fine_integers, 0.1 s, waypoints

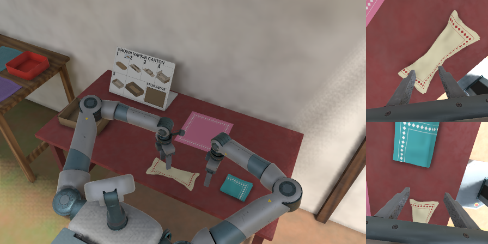R 550 -159 896, 0 10 -99, -100 -1 0, 88. L 548 84 869, 0 0 -100, -61 -79 0, 59. Base. Camera -333 -410 2158, 65 30 -70, 43 -90 2
54981,-15918,89622,-21839,21549,1161,8797,54838,8417,86894,-29688,10159,2,5885,0,0,0

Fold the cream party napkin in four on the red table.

54954,-15859,89668,-21880,21586,1092,8797,54909,7392,86448,-30464,7675,-97,5885,-6,-58,-1
